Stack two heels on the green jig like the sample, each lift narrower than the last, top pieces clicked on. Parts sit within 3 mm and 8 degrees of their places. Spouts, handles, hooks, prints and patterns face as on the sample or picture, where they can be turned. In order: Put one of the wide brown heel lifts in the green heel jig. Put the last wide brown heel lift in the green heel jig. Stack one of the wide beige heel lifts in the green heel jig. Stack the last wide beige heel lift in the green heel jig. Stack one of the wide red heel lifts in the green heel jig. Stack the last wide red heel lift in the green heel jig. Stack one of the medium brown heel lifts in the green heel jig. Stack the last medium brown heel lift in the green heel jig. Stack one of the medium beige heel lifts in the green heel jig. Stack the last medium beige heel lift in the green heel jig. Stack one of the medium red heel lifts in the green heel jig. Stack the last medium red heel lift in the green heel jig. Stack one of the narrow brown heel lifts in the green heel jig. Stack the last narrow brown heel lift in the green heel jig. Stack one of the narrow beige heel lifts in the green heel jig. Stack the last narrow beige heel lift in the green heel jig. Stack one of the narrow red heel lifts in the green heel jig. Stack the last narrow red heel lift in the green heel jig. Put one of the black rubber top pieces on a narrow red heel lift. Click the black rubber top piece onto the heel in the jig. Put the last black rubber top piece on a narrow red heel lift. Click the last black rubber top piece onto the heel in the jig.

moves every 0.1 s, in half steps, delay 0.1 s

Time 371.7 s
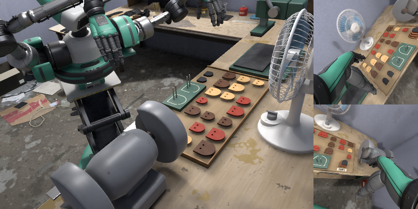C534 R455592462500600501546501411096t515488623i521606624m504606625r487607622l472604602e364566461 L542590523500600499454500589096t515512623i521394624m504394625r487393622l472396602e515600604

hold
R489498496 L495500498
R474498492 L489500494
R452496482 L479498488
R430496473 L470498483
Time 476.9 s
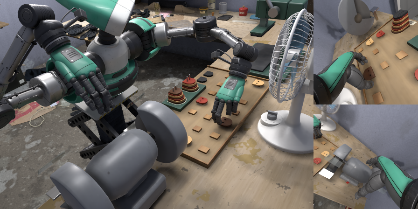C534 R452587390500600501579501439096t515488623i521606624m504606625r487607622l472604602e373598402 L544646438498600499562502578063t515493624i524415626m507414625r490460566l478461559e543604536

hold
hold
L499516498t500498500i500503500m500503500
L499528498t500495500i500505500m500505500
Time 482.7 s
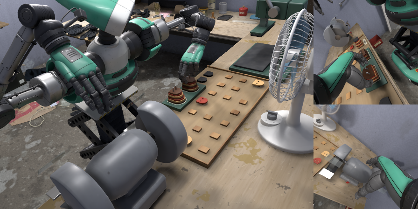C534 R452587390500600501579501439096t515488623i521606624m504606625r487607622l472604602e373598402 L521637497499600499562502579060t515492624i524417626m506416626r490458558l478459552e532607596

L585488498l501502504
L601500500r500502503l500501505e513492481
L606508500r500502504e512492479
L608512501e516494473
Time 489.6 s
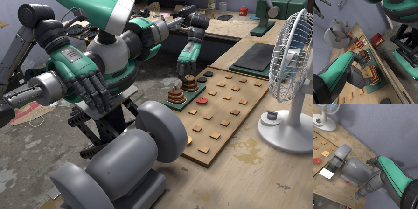C534 R452587390500600501579501439096t515488623i521606624m504606625r487607622l472604602e373598402 L518639497505600494562502579037t516482624i524430625m506429626r490457556l478459551e530608599

L500500500t500501500i500498500m500498500
L500496500t500501500i500497500m500497500
L502492499t500502500i500497500m500497500
L502484490t500508500i500490500m500490500r500502504l500500502
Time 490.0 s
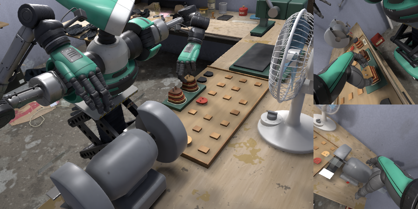C534 R452587390500600501579501439096t515488623i521606624m504606625r487607622l472604602e373598402 L518638497505600494562502579043t516484624i524427625m506426626r490457556l478459551e530608599

L502478475t500509500i500488500m500489500l500501503
L505482447t500506500r500502507l501502506e532472450
L506492422503500501500r500500504e542466428
L504500403r500500503l500500503e543468408
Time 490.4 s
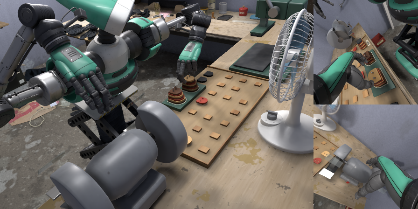C534 R452587390500600501579501439096t515488623i521606624m504606625r487607622l472604602e373598402 L518635490504600495562501578061t515492625i524416626m506416626r490459561l479460555e534605593

L501508396501500502500r500500502l500500503e538476399
L499508393t500499500r500500502l500500502e530478396
L495508392499498503500r500500502l501501502e522482393
L491512394r500500502e514488397
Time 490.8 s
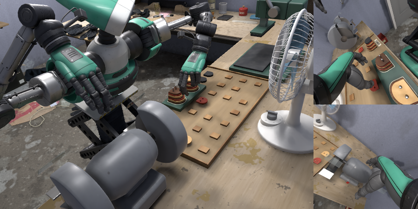C534 R452587390500600501579501439096t515488623i521606624m504606625r487607622l472604602e373598402 L519636468503600496562501578061t515492624i524415625m506415626r490459564l479461559e542599572

L488514393501500502500l500500501e507492396
L487516394501500502500r500501501e499496393
L483518396e492500396
L479516395499500503500e485504399
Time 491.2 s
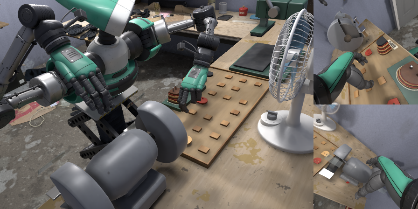C534 R452587390500600501579501439096t515488623i521606624m504606625r487607622l472604602e374598402 L516639446501600498562501579061t515491624i524415625m506415626r490459566l479461560e544597549

L473518398e478508398
L472520405499500503500e473510407
L472520416e471510421
L477522440e477512445
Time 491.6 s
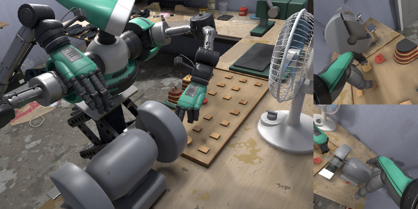C534 R452587390500600501579501439096t515488623i521606624m504606625r487607622l472604602e373598402 L510644423499600499562502578061t515491624i524415625m506415626r490460566l478461560e538598524

L483516464498498501500
L493508484
L498502496500500500500
hold
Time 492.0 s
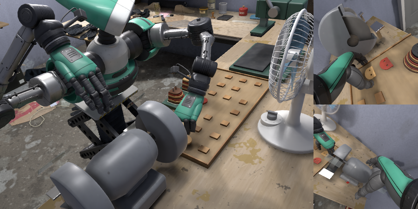C534 R452587390500600501579501439096t515488623i521606624m504606625r487607622l472604602e373598402 L508646418499600499562502579061t515491624i524415625m506415626r490460566l479461560e536600519

L498500501
hold
hold
L498514501t500495500i500505500m500506500
L498528501
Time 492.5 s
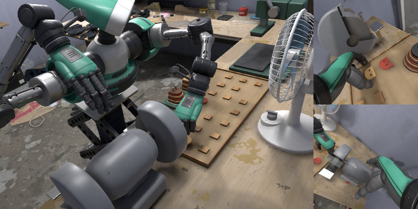C534 R452587390500600501579501439096t515488623i521606624m504606625r487607622l472604602e373598402 L507647418499600499562502579060t515491624i524416626m506416626r490460566l479461560e536600519

L498530501
L500520500t499496500i500505500m500506500
L500512500t499496500i500505500m500506500
Li500505500m500506500
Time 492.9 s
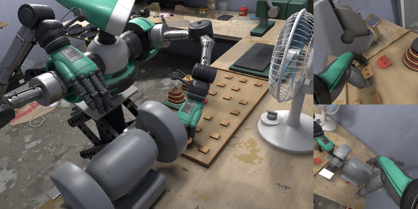C534 R452587390500600501579501439096t515488623i521606624m504606625r487607622l472604602e373598402 L507652418499600499562502579048t515486625i524422626m506423626r490460566l479461560e536602519

Lt500496500i500505500m500506500
Lt500496500i500505500m500506500
Lt500495500i500506500m500503500
Lt500501500i500505500m500501499
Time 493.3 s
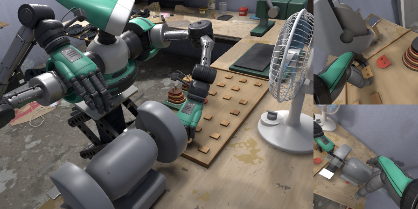C534 R452587390500600501579501439096t515488623i521606624m504606625r487607622l472604602e373598402 L507652418499600499562502579039t515483625i524429626m506429626r490460566l479461560e536603519

Li500503500m500500499
Lt501493499i500502499m500505498l500500499
Lt501485498i499504499m500507498r500500497l501500497
L501496502t502481497i499505499m500509498
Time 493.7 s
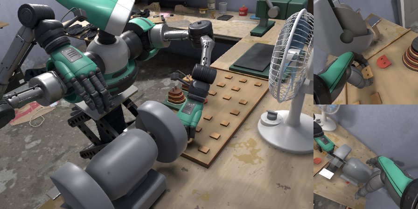C534 R452587390500600501579501439096t515488623i521606624m504606625r487607622l472604602e373598402 L507652418499600499562502579039t515484625i524430625m506430625r490460566l478461559e536603519

L501480502t501483497i499506499r500500497
L502460508i499507498r500500497l501500497e501480506
L505438526m499510497r500500497e506468523
L507426549e515464546
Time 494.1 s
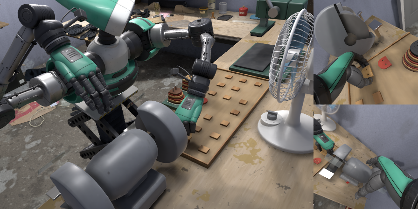C534 R452587390500600501579501439096t515488623i521606624m504606625r487607622l472604602e373598402 L507647419499600499562502579037t515482624i523430625m507430626r490460562l479461556e536601520

L509430577r500500497l500500498e523466573
L510448599e526476591
L508462609e525486603
L501476614m500509497r499499498l500499498e520496607
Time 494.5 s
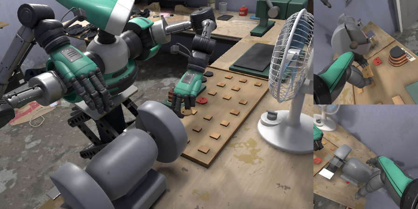C534 R452587390500600501579501439096t515488623i521606624m504606625r487607622l472604602e373598402 L509634436499600498562502579037t515482625i523430625m506430626r491460559l479461553e540594534

L499488617e514500612
L496494616
L492500612
L487504602t500484497r500498499l500499499
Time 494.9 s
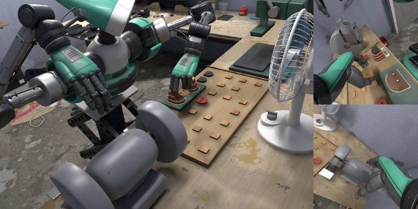C534 R452587390500600501579501439096t515488623i521606624m504606625r487607622l472604602e373598402 L509631463499600498562502579037t515482625i523430625m506430626r490459557l479460552e543595563

L489508577
L492512550
L497510523
L499504507
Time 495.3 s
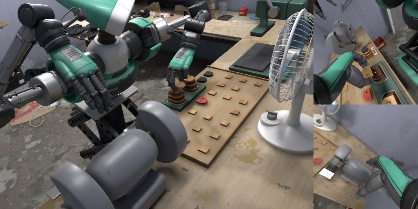C534 R452587390500600501579501439096t515488623i521606624m504606625r487607622l472604602e373598402 L507633475499600498562502579037t515482625i523430625m506430626r490458556l478459551e542598573

hold
hold
L484500509
L471502518500502500500e494494516
L475504513
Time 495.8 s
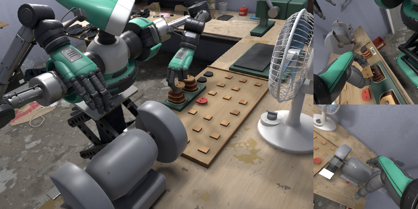C534 R452587390500600501579501439096t515488623i521606624m504606625r487607622l472604602e373598402 L506633476498600499562502579037t515482625i523430625m506430626r490458556l478459551e541598574

L489506505
L498508501
L500512500
L500520500
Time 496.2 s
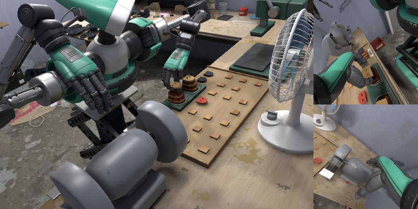C534 R452587390500600501579501439096t515488623i521606624m504606625r487607622l472604602e373598402 L503634477499600499562502578037t515482625i523430625m506430626r490458556l478459551e541598576

L500524500
L500518500
hold
hold
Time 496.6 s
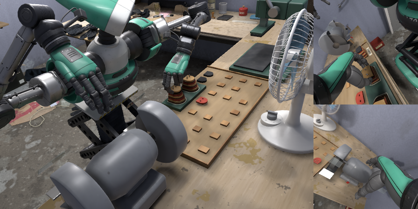C534 R452587390500600501579501439096t515488623i521606624m504606625r487607622l472604602e373598402 L503639477498600499562502578037t515482624i523430625m506430626r490458556l478459551e541599576

hold
L501500502t500492499i500503500m500505499
L501502502t501500500i500500501m500501500
L500504500t500501500i500499500m500499500
L500502500t500502500i500499500m500498500
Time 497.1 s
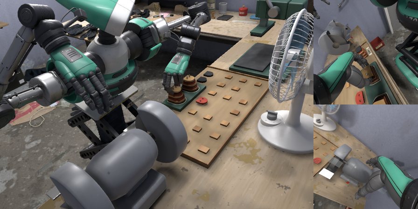C534 R452587390500600501579501439096t515488623i521606624m504606625r487607622l472604602e373598402 L503639477499600499562502578039t515483625i523429626m506429626r490458556l478459551e541600576

L500498500t500502500i500498499m500498500
L499492498t500502500i500497500m500497500
L500480487t500507500i500491500m500489500r500501502l500500502
L500470471i500489500m500489499r500502506l500501503
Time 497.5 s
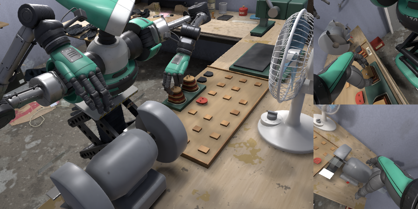C534 R452587390500600501579501439096t515488623i521606624m504606625r487607622l472604602e373598402 L503638477498600499562502578044t515485625i523427625m506426626r490458556l478459551e541599575

L499476439t500504500l501502506
L495490412l501502505e512478411
L489506395r500500502l500500503e507476396
L485516390r500500502l500500502e498484391
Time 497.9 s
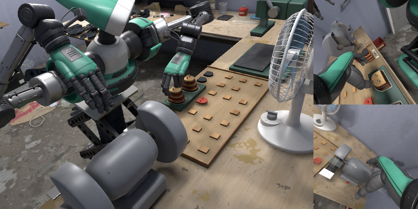C534 R452587390500600501579501439096t515488623i521606624m504606625r487607622l472604602e373598402 L502634463498600499563502578059t515490625i523417625m506416625r490460562l479461557e543594558

L481526392r500500502l500500502e494494395
L476530394r500500502e488504396
L473534402r500500502e482508403
L471534412l500500501e479510415
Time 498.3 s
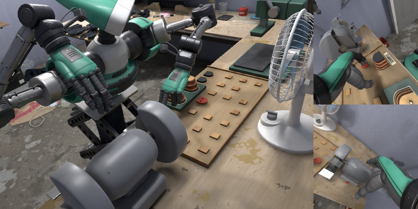C534 R452587390500600501579501439096t515488623i521606624m504606625r487607622l472604602e373598402 L499639443498600500563501578059t515490625i523416625m506416625r490460564l478461559e542594540

L476532438e482508442
L483526464
L493514484
hold
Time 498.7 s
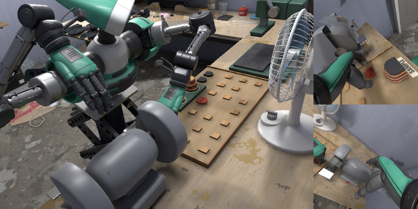C534 R452587390500600501579501439096t515488623i521606624m504606625r487607622l472604602e373598402 L494645429499600499563501578059t515490625i523416625m506416625r490460566l478461560e538595526

hold
hold
L501516502t500498500i500503500m500503500
L502530504t500496500i500505500m500505500
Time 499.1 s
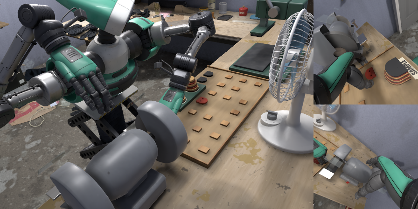C534 R452587390500600501579501439096t515488623i521606624m504606625r487607622l472604602e373598402 L493646428499600499562502578059t515490625i523416625m506416625r490460566l478461560e538596526

L502530504i500505500
L501520502t500496500i500505500m500505500
L500510500t500496500i500505500m500505500
L500504500t500496500i500505500m500505500
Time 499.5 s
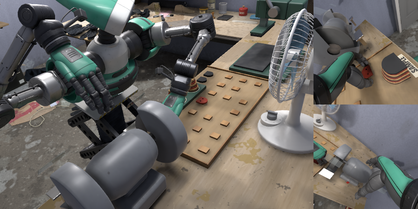C534 R452587390500600501579501439096t515488623i521606624m504606625r487607622l472604602e373598402 L494652429499600499562502578049t515486625i523422625m506422625r490460566l478461560e539599526

Lt500496500i500505500m500505500
Lt500496500i500504500m500505500
Lt500495500i500504500m500505500
Lt500495500i500504500m500505500
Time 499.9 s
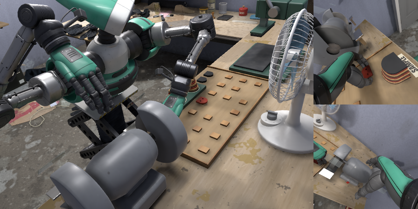C534 R452587390500600501579501439096t515488623i521606624m504606625r487607622l472604602e373598402 L494652429499600499562502578038t515481625i523429625m506429625r490460566l478461560e539599526

Lt500500499i500504500m501500500
Lt500496499i500501500m500501500
Lt501490498i500502499m500503499r500500499l501500498
L500496500t501484497i499504499m500506498r500500497
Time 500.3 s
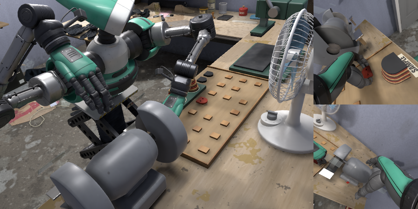C534 R452587390500600501579501439096t515488623i521606624m504606625r487607622l472604602e373598402 L494652429499600499562502578036t515481624i524430625m506429625r490460566l478461559e539599526

L498482501t501484497i499506498m500507497l501500497
L499464503i499507498m500508497r500500497
L503444512r500500497l501500497e500474513
L506430523e502466528
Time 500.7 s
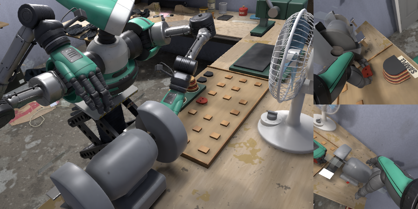C534 R452587390500600501579501439096t515488623i521606624m504606625r487607622l472604602e373598402 L494647429499600499562502578034t515479624i523430625m507429625r490460562l479461557e539598526

L514434549r500500497l500500498e510470550
L520446572500498500500r500500497l500500498
L526466591
L529476601r500499498l500499498
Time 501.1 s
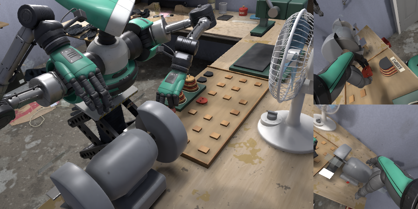C534 R452587390500600501579501439096t515488623i521606624m504606625r487607622l472604602e374598402 L497635440499600498562502579034t515479624i523430625m507429625r490460559l479461554e540592536

L529490606e514512603
L528496604e504514606
L527500598r499499499l500499499e497516600
L526502589e492520589
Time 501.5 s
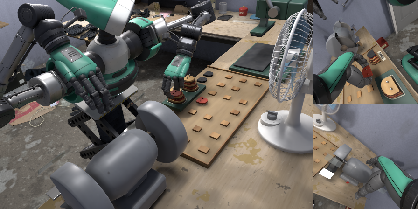C534 R452587390500600501579501439096t515488623i521606624m504606625r487607622l472604602e373598402 L503632462499600498561503579034t515479624i523430625m507429625r490459558l479460552e543594558

L520502568e491518568
L514502544r500499499l500499499e492512545
L506502522
hold
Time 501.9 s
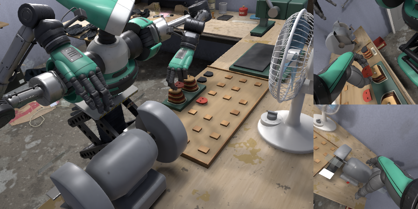C534 R452587390500600501579501439096t515488623i521606624m504606625r487607622l472604602e373598402 L507633475499600498562503579034t515479624i523430625m507429625r490458557l478458551e541597574

hold
hold
L485502511
L473504519
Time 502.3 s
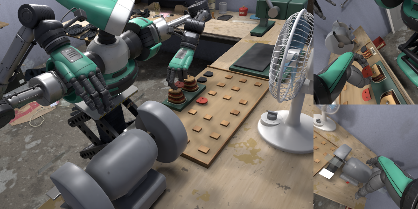C534 R452587390500600501579501439096t515488623i521606624m504606625r487607622l472604602e373598402 L506633476499600499562502579034t515479624i523430625m507429625r490458556l478458551e541598575

L478504514
L490504507
L498508501
L502512499
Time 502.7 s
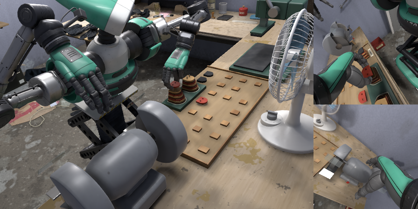C534 R452587390500600501579501439096t515488623i521606624m504606625r487607622l472604602e373598402 L503634478499600498562502579034t515479624i523430625m507429625r490458556l478458551e541598576

L502514499
L500514500
hold
L500502500
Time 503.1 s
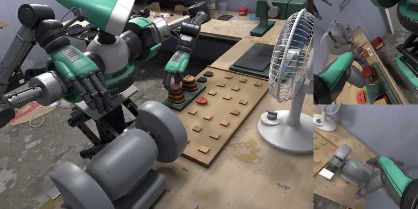C534 R452587390500600501579501439096t515488623i521606624m504606625r487607622l472604602e373598402 L503637478498600499562502579034t515479624i523430625m507429625r490458556l478458551e541599576

L500500500
hold
Lt501489498i500505499m500506498r500499500
L500502500t500496500i500502500m500502500
L500504500t500501500i500499500m500499500r500501500
Lt500501500i500498500r500501500
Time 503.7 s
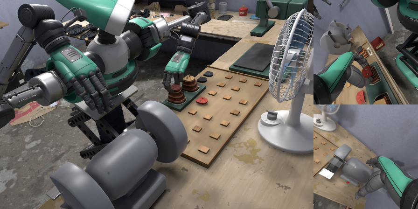C534 R452587390500600501579501439096t515488623i521606624m504606625r487607622l472604602e373598402 L503638477499600499562502579036t515481624i524429625m507429625r490457556l478458551e541599576

Lt500501500i500498500m500498500
L498496501t500502500i500497500m500497500
L500492500t500506500i500494500m500493500r500500501l500501501
L507482497t500509500i500490500m500489500r500502503
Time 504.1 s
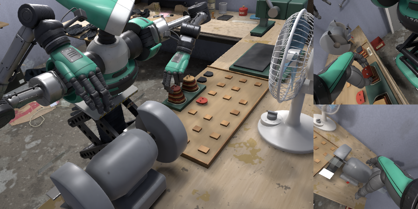C534 R452587390500600501579501439096t515488623i521606624m504606625r487607622l472604602e373598402 L503637477499600499562502579041t515482624i524427625m507426625r490458556l478458551e541599576

L521474493t500507500i500491500r500501506l501502505
L543480483r500501504l501501503
L564496475r500500503l501501506e506496484
L578516473r500500502
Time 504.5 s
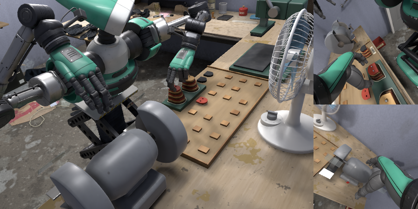C534 R452587390500600501579501439096t515488623i521606624m504606625r487607622l472604602e373598402 L511634474499600499562502579058t515490624i524417625m507416625r490460561l479460555e542599574

L582532478r500500502l500501504
L575544490r500500502l500500502
L560548501r500500502
L537540509r500500502
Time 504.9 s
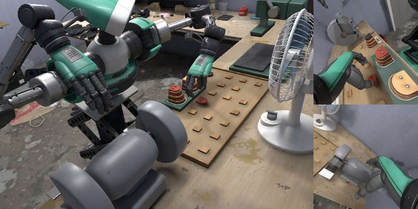C534 R452587390500600501579501439096t515488623i521606624m504606625r487607622l472604602e373598402 L526641471498600499562502579059t515490624i524417625m507416625r490460564l478461559e543602572

L516528510500502500500r500500502
L506514508
L502504504
hold
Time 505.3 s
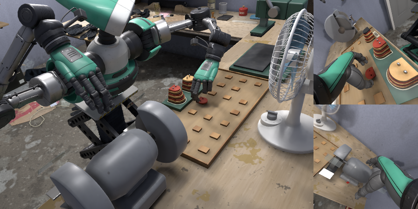C534 R452587390500600501579501439096t515488623i521606624m504606625r487607622l472604602e373598402 L529646473498600499562502578059t515490624i524417625m507416625r490460566l479460559e543605574

hold
L498514501t500495500i500506500m500505500
L498528501
L498530501t500495500e500506504
L498520501t500496500i500505500m500505500e499498503
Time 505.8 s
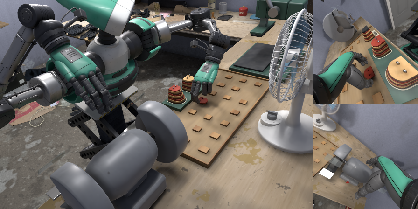C534 R452587390500600501579501439096t515488623i521606624m504606625r487607622l472604602e373598402 L529649473498600499562502578052t515487624i524421625m507420625r490460566l479460559e543606574

L498510501t500496500i500504500m500505500
Lt500496500i500504500m500505500
Lt500496500i500504500m500505500
Lt500496500i500504500m500505500
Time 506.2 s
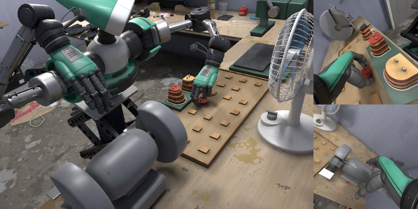C534 R452587390500600501579501439096t515488623i521606624m504606625r487607622l472604602e373598402 L529652473498600499562502578042t515482624i524426625m507425625r490460566l479460559e543606574

Lt500496500i500504500m500505500
Lt500501500i500504500m499500500
Lt500496499i499500500m500501499
Lt501490499i499502500m500503499r500500498l500500499
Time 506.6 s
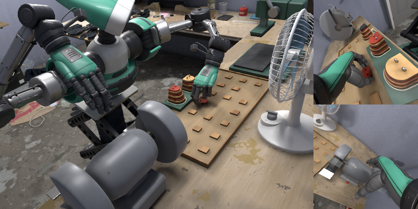C534 R452587390500600501579501439096t515488623i521606624m504606625r487607622l472604602e373598402 L529652473498600499562502578037t515481625i524430625m507429625r490460566l479460559e543606574

Lt501484497i499504499m500506498r500500497l501500497
L500498500i500506499m500507498
L501484502t501486497i500508498m499509498r500500497
L502468504r500500497l500500498
